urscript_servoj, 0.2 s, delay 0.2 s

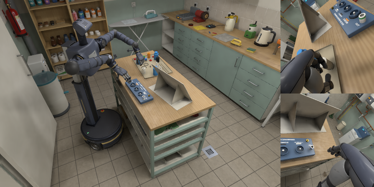R joints 129 48 -119 130 72 -68 85, 470 -161 1105, 0 0 -100, 100 0 0, 96, tips 15 -12 123, 21 106 124, 4 106 125, -13 107 122, -28 104 102. L joints 10 88 -26 113 94 -44 -20, 437 374 940, -5 2 -100, -78 62 5, 6, tips 17 -32 106, 18 -63 108, 7 -43 74, -10 -40 66, -22 -39 59. Torso joints 730. Base. Camera 994 -1260 1930, -26 73 -63, 96 29 -5
servoj([2.2490, 0.8405, -2.0764, 2.2662, 1.2652, -1.1921, 1.4797]) # right
rq_move(0) # right
set_thumb([0.015, -0.012, 0.123]) # right
set_index([0.021, 0.106, 0.124]) # right
set_middle([0.004, 0.106, 0.125]) # right
set_ring([-0.013, 0.107, 0.122]) # right
set_little([-0.028, 0.104, 0.102]) # right
servoj([0.1806, 1.5313, -0.4463, 1.9700, 1.6465, -0.7737, -0.3532]) # left
rq_move(238) # left
set_thumb([0.017, -0.032, 0.106]) # left
set_index([0.018, -0.063, 0.108]) # left
set_middle([0.007, -0.043, 0.074]) # left
set_ring([-0.010, -0.040, 0.066]) # left
set_little([-0.022, -0.039, 0.059]) # left
set_torso([0.730])
set_base([0.000, 0.000, 0.0000])

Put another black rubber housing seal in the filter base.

servoj([2.2489, 0.8384, -2.0762, 2.2650, 1.2656, -1.1926, 1.4800]) # right
servoj([0.1506, 1.5811, -0.4961, 1.6244, 2.1723, -0.8433, -1.1114]) # left
rq_move(239) # left
set_index([0.018, -0.062, 0.108]) # left
set_middle([0.007, -0.044, 0.073]) # left
set_little([-0.021, -0.039, 0.059]) # left
set_base([0.000, 0.000, 0.0002])
